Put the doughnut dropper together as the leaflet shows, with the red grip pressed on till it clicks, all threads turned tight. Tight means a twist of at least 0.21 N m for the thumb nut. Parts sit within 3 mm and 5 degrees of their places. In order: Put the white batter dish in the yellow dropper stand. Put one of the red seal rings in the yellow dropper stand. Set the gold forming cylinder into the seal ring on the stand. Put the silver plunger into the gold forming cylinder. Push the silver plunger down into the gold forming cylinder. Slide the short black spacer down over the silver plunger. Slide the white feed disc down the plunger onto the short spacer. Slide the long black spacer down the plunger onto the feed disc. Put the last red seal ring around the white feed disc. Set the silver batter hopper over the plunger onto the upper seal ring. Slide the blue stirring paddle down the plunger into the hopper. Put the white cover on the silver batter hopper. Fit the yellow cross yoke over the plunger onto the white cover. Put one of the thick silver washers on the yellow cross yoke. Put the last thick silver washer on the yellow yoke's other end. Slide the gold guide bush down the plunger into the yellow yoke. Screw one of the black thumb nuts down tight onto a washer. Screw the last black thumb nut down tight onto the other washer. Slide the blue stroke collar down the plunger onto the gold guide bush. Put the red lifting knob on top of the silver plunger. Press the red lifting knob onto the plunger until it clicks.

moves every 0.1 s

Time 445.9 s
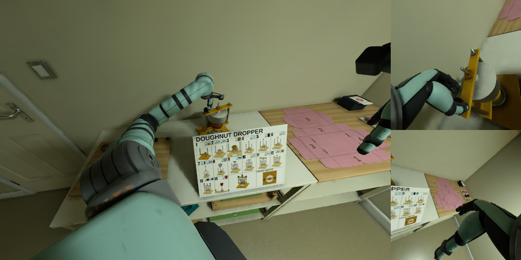C544 R577543289500600500578500562081t513490603i518589604m503590605e590491207 L516602400500600500477500403033t513484605i518438606m504439605e448582344 E552541

L493499500t499498500m500499500
L486499502t499498500
L483498503
L481498502t494496499
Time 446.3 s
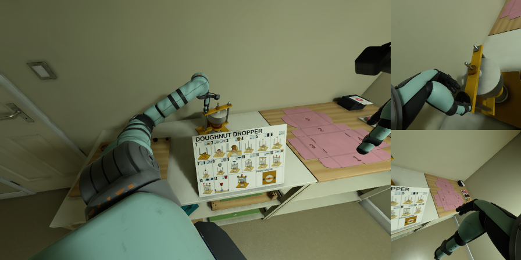C544 R576543289500600500578500562081t513490603i518589604m503590605e590491207 L510602401500600500477500403037t516488605i518438606m504438605e444582343 E552541

L483499492t493493499e486503494
L490499482t495493499
L500498483t500499500
L508497490
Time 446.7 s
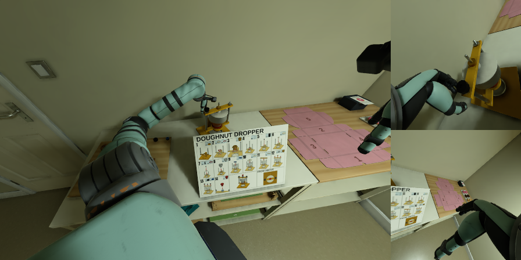C544 R577543289500600500578500562081t513490603i518589604m503590605e591491206 L508602395500600500477500403033t511482604i517434606m504438605e440582340 E552541

L513498493i500504499
L514498493t501501500i501507499
L513497493i501510499
L513497493i500511499
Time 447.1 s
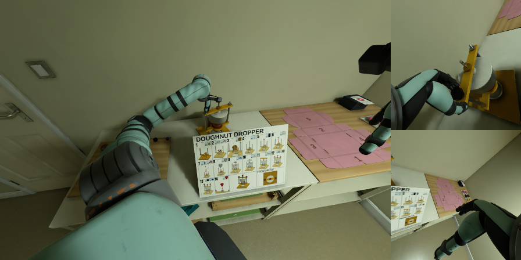C544 R577543289500600500578500562081t513490603i518589604m503590605e591491205 L513601394500600500478500403036t512483604i518435605m503432606e443582341 E552541

L513498492i500510499m501507499
L511498495i500507499m501510499
L505498508i500499500m501511498
L498498520i500496501m500510498
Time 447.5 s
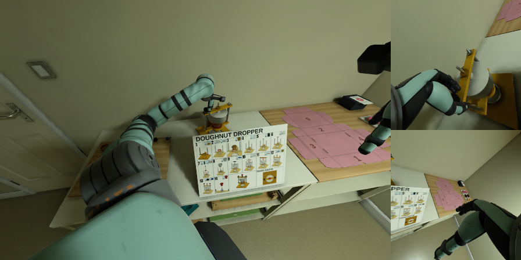C544 R576543289500600500578500562081t513490603i518589604m503590605e590491207 L516601397500600500477500403029t512483604i518442605m504440605e447582343 E552541

L491499518m500503499
L486499509m500498500
L483498504m500496501
L481499502
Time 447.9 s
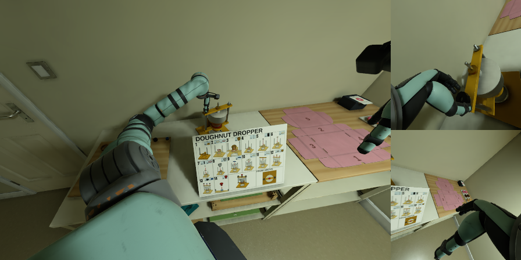C544 R576543289500600500578500562081t513490603i518589604m503590605e590491207 L510601401500600500477500403037t516489605i518439606m504440605e444581343 E552541

L484499492t494493500
L490499481t496493499
L499498483t499498500
L508497490t501500500
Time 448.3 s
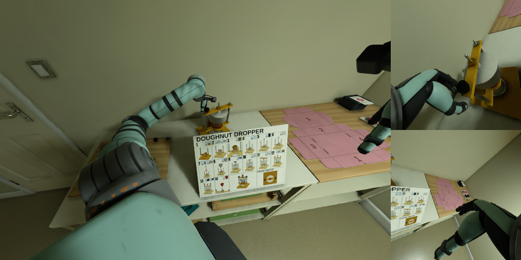C544 R577543289500600500578500562081t513490603i518589604m503590605e591491206 L508602396500600500477500403033t511482604i518434606m504439605e439581340 E552541

L513497493i500504499
L514498493t501501500i500507499
L514498493i501510499
L513498492i500511499
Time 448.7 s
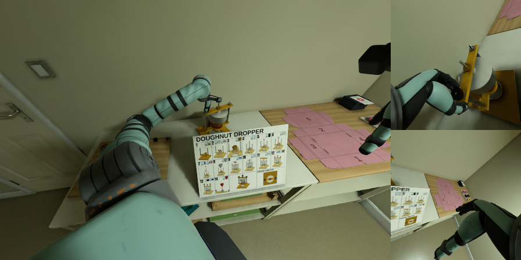C544 R577543289500600500578500562081t513490603i518589604m503590605e591491205 L513602394500600500478500403036t512483604i518436606m503432606e443581341 E552541

L512498492i500510499m501507499
L510498495i500506499m501509498
L505498508i500499500m500510498
L499498520i500496500m500509497
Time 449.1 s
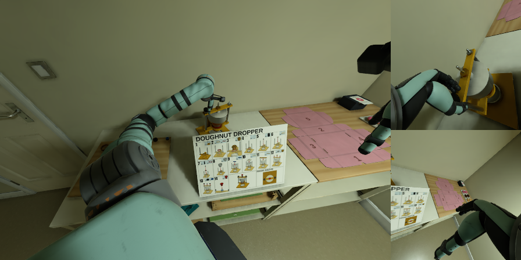C544 R576543289500600500578500562081t513490603i518589604m503590605e590491207 L516602397500600500477500403029t512483604i518442605m504440605e446581343 E552541

L491499517m500504499
L486499509m500499500
L483498504m500497501
L482498501m500497501
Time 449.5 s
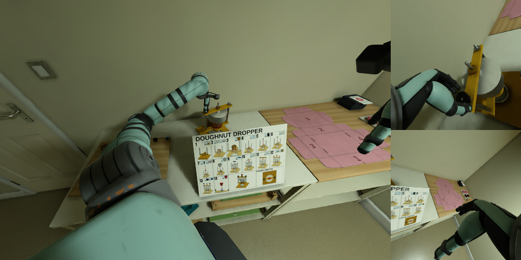C544 R576543289500600500578500562081t513490603i518589604m503590605e590491207 L510602401500600500477500403036t516489605i518439605m504440604e443581343 E552541

L484499491t494493500e486503493
L489499481t496493499
L500499483t499498500
L509498490
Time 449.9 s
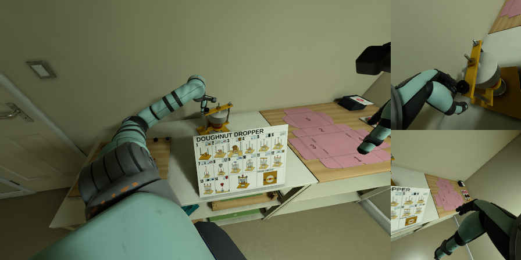C544 R577543289500600500578500562081t513490603i518589604m503590605e591491206 L508602396500600500478500403033t512482604i517434605m504439605e439581340 E552541

L513497493t501501500i500504500
L514498493i501507500
L514498493i501510500
L513498492i501511500
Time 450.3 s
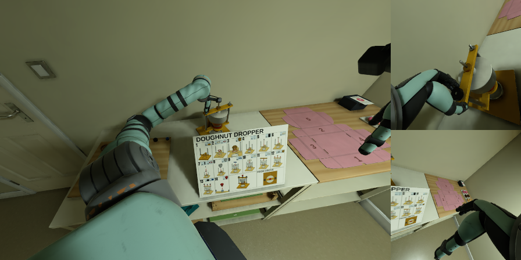C544 R577543289500600500578500562081t513490603i518589604m503590605e591491205 L513602394500600500478500403036t512483604i518435606m503432606e443581341 E552541

L512498492i500510499m501507499
L511498495i500507499m501509499
L505499508i500499499m501511498
L500499520i500496500m500509498
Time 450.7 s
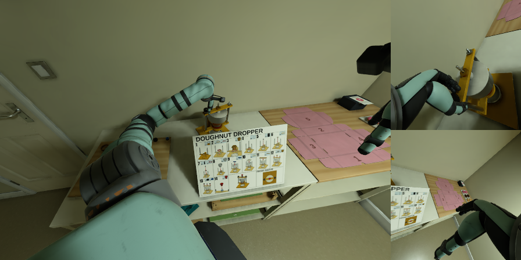C544 R576543289500600500578500562081t513490603i518589604m503590605e590491207 L516602397500600500477500403029t512483604i518442605m504440605e446582343 E552541

L498499516m500504499
Lm500498500
Lm500497501
Lm500497501
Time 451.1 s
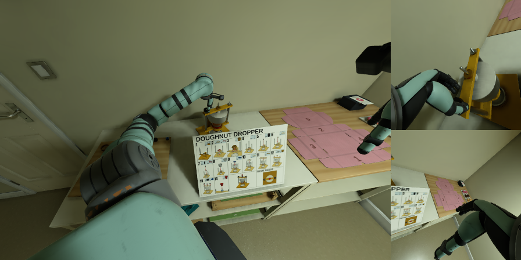C544 R576543289500600500578500562081t513490603i518589604m503590605e590491207 L516602400500600500477500403032t513484604i518439605m504440605e448581343 E552541

L499498499
L493498500
L486498502t499498500
L483498503
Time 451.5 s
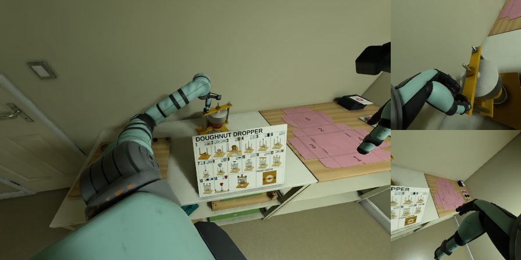C544 R576543289500600500578500562081t513490603i518589604m503590605e590491207 L512602401500600500477500403036t518487605i518439605m504439605e445581343 E552541

L481498502t494496500
L484499492t493492499
L490499482t495492499
L499498483t500498500
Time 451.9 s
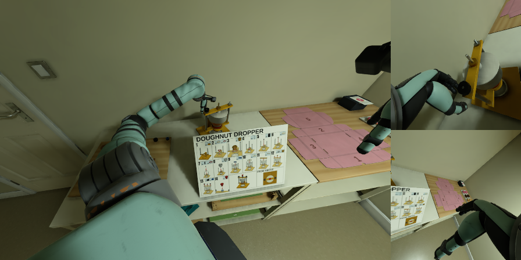C544 R577543289500600500578500562081t513490603i518589604m503590605e591491206 L507602396500600500477500403031t510481604i518437605m504439605e439580340 E552541

L508498490t502501500
L513498493
L514498493t501502500i501506500
L514498493i501509500
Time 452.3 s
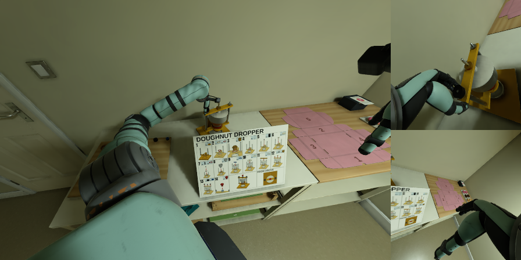C544 R577543289500600500578500562081t513490603i518589604m503590605e591491206 L511602395500600500478500403037t512483604i518432606m503434606e441580341 E552541

L513498492i501511499
L512498492i500510499m501507499
L510498495m501510498
L505499508i500498500m501511498
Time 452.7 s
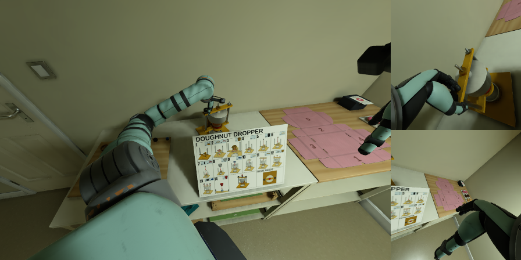C544 R576543289500600500578500562081t513490603i518589604m503590605e590491206 L516602394500600500477500403031t512483604i518443605m504436606e445581343 E552541

L499499520m500510497
L491499518i500496500m500503499
L486498509m500498500
L483498504m500496501
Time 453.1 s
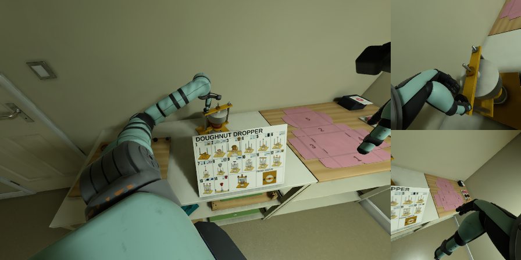C544 R576543289500600500578500562081t513490603i518589604m503590605e590491207 L512602401500600499477499403036t517488605i518439605m504441604e445580343 E552541

L482498501t495495499
L484498491t494492499e487502494
L489499481t496492499
L499499483t499498500
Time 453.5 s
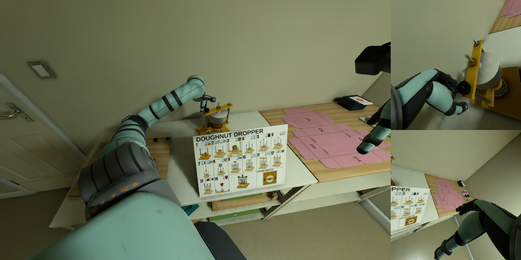C544 R577543289500600500578500562081t513490603i518589604m503590605e591491206 L507602396500600500477500403031t511481604i518436605m504439605e439581340 E552541

L508498490t501501500
L513498493i500504500
L515498493i501507500
L514498493i501510500
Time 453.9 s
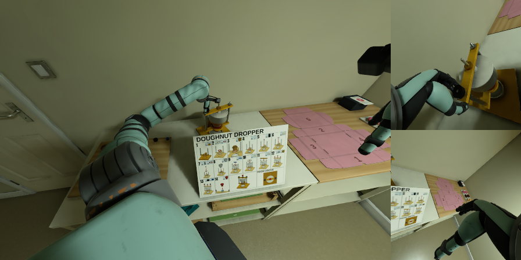C544 R577543289500600500578500562081t513490603i518589604m503590605e591491205 L512602394500600500478500403037t512483604i518434606m503433606e442581341 E552541

L513498492i500511500
L512498492i500510499m501507499
L510498496m501510499
L505499508i500499500m500511499
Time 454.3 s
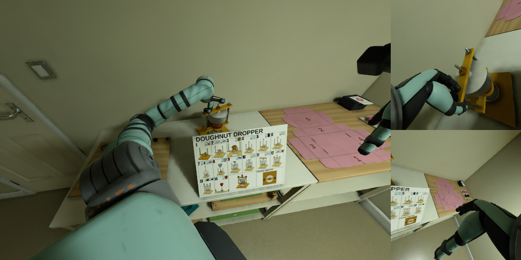C544 R576543289500600500578500562081t513490603i518589604m503590605e590491206 L516602395500600500477500403030t512483604i518443605m504436606e445581343 E552541

L499499520i500496500m500509498
L491498517m500503499
L486498509i500497500m500498500
L483498504m500496501
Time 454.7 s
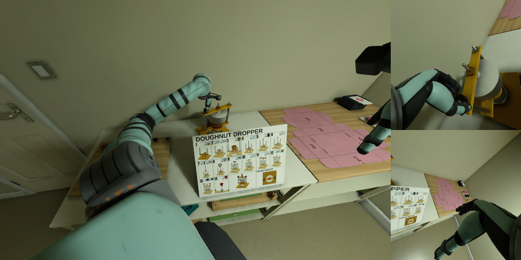C544 R576543289500600500578500562081t513490603i518589604m503590605e590491207 L512602401500600499477499403036t518488605i518439605m504441605e445581343 E552541

L482498501
L484499491t494493500
L489499481t495493500
L499498483t499498500
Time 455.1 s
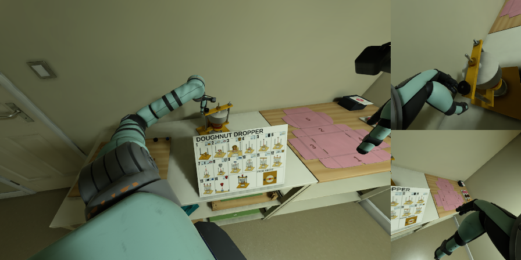C544 R577543289500600500578500562081t513490603i518589604m503590605e591491206 L507603396500600500477500403032t511482605i518436605m504438605e439580340 E552541

L508497490t501500500
L513497493i500505500
L514498493
L514498493i501510499
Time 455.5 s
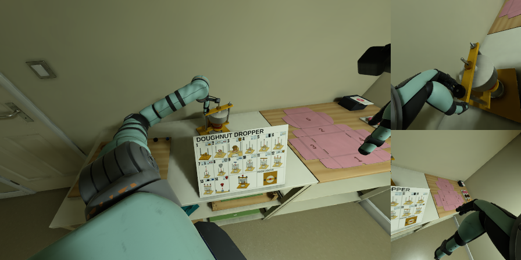C544 R577543289500600500578500562081t513490603i518589604m503590605e591491206 L511603395499600500478500402037t512483605i517432606m503435606e441580341 E552541

L514498493i501511499
L514497492i500511499m501506499
L513497494i500509499m502509498
L506498507i500501500m501511498
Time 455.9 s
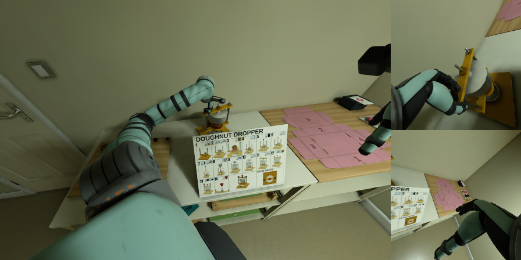C544 R577543289500600500578500562081t513490603i518589604m503590605e591491206 L516602394500600500477500403030t513483604i518444605m504437606e445580343 E552541

L500498519i500497500m501509498
L498499516i500495500m500503499
Lm500498500
hold
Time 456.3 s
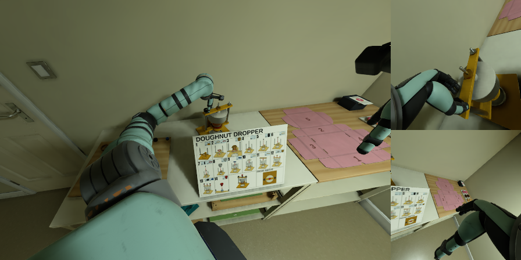C544 R576543289500600500578500562081t513490603i518589604m503590605e591491207 L516603400500600499477499403031t513484605i518439605m504441604e447580344 E552541

Lm500497501
L499498498
L493498500
L486498502
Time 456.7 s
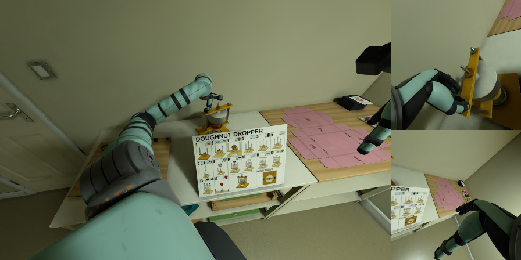C544 R576543289500600500578500562081t513490603i518589604m503590605e590491207 L514602400500600500477500403033t517484605i518439605m504439605e446580344 E552541

L482498503t497499500
L480498502t492498499
L481499492t489497500
L486499482t486494499e485502493
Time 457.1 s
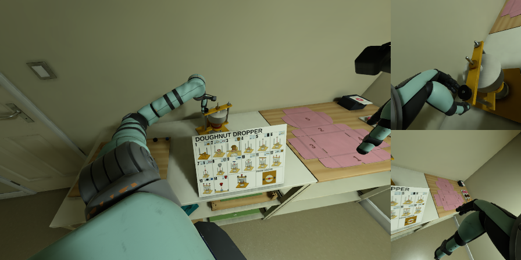C544 R576543289500600500578500562081t513490603i518589604m503590605e590491207 L507602398500600500477500403032t513484605i518439605m504439605e439579342 E552541

L497498484t495497499
L508498491t500499500
L514498494t502501500i500504500
L516498493i501506500
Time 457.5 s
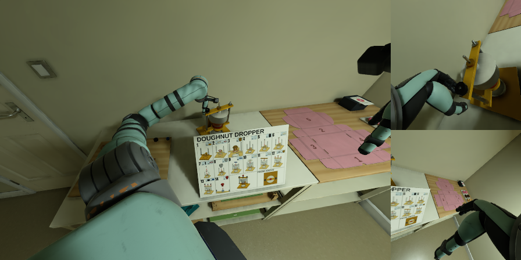C544 R577543289500600500578500562081t513490603i518589604m503590605e592491206 L510603395500600500478500402035t511482604i516432605m504438605e440580340 E552541

L517497492t502501500i502508500
L515497492i501511500m500501500
L514497492i501511499m501505499
L512497495i501508499m501508498
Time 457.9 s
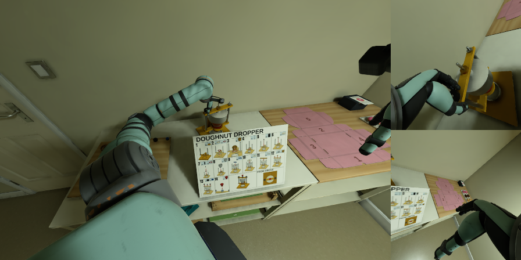C544 R577543289500600500578500562081t513490603i518589604m503590605e591491206 L515602394500600500477500403033t513483604i518442605m503433606e444580342 E552541

L506498507i500501500m501510498
L498498519i500497500m501508498
L490499517i499496500m501503499
L486499509m500499500
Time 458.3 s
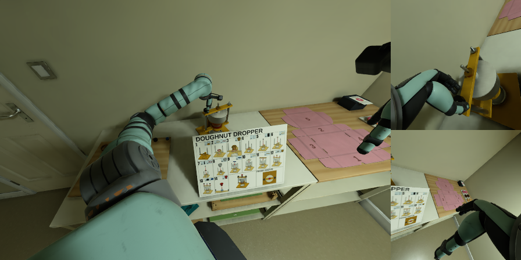C544 R576543289500600500578500562081t513490603i518589604m503590605e590491207 L514602400500600499477499403032t517485604i518440605m504441604e446580344 E552541

L483498504t498499500i500498500m500497501
L482498502t493497500
L483499491t490496500
L487499481t490493499
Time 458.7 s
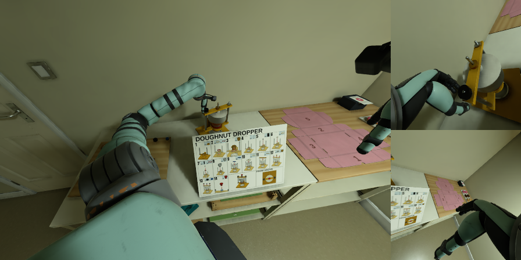C544 R576543289500600500578500562081t513490603i518589604m503590605e590491207 L507602397500600500477500403033t512483604i518438605m504438605e438579341 E552541

L498498484t497497500
L508498491t500499500
L514498493t502501500i500504500
L516498493i501506500
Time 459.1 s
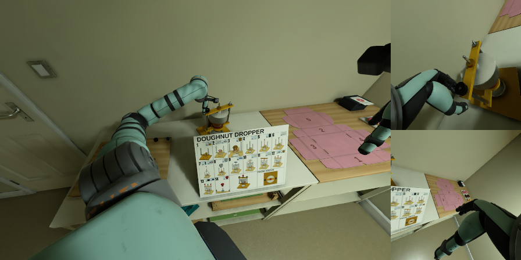C544 R577543289500600500578500562081t513490603i518589604m503590605e592491206 L510603395500600500478500402035t512483604i516431606m504438605e440579341 E552541

L516497492
L515497492i501511499
L515497492i501511499m501504499
L512497495i500508498m501508498
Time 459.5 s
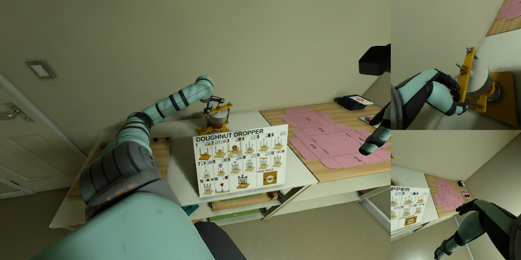C544 R577543289500600500578500562081t513490603i518589604m503590605e591491206 L515602394500600500477500403033t512483604i518442605m503433606e443579342 E552541

L505498507i501500500m501510498
L498498520i500497500m501508498
L490499517i500496501m500502500
L486499507m500498500
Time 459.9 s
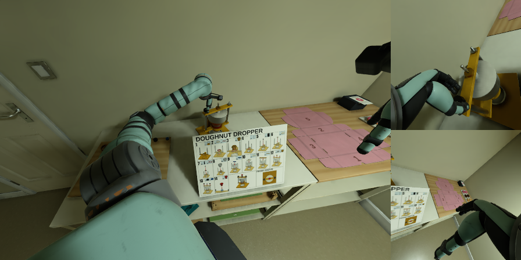C544 R576543289500600500578500562081t513490603i518589604m503590605e590491207 L514602400500600499477499403032t516485605i518440605m504441604e445579344 E552541

L489498496m500497501
L493498490t494497500i500499500m500498501
L497498492t494496500
L499498496t498498500
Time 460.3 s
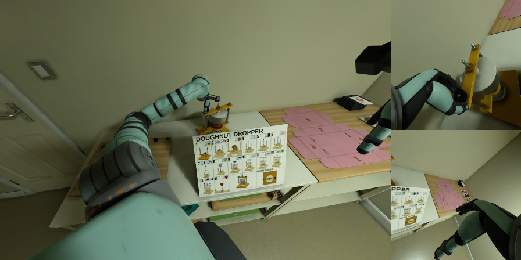C544 R576543289500600500578500562081t513490603i518589604m503590605e591491207 L512602398500600500477500403032t512483605i518438605m504438605e442579343 E552541

hold
Lt501501500
hold
L500498498
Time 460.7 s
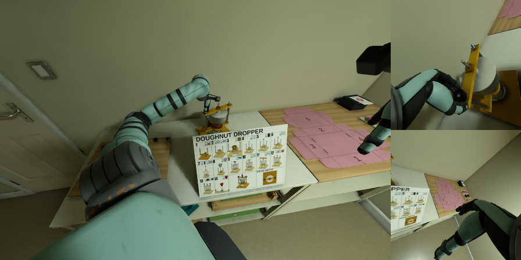C544 R577543289500600500578500562081t513490603i518589604m503590605e590491206 L512602398500600500477500403032t512483605i518438605m504438605e442578343 E552541

hold
hold
L500498498t500495500i500505500m500505500
L501498498
